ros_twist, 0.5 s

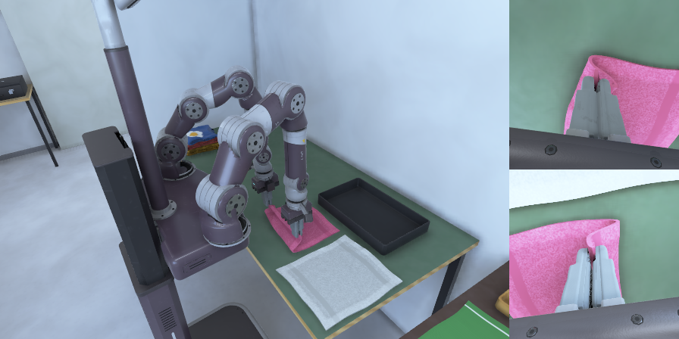R 339 -137 850, 1 0 -100, -100 6 -1, 6. L 353 68 852, 4 -2 -100, 100 -6 4, 4. Base. Camera -184 -806 1629, 42 75 -52, 85 -53 -7

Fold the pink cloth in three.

right_twist: {linear: {x: 0.061, y: -0.007, z: -0.054}, angular: {x: -0.01, y: 0.02, z: 0.00}}
right_gripper: {position: 0.007}
left_twist: {linear: {x: 0.060, y: -0.007, z: -0.053}, angular: {x: 0.02, y: 0.03, z: 0.01}}
left_gripper: {position: 0.000}
cmd_vel: {linear: {x: 0.000, y: 0.000}, angular: {z: 0.000}}
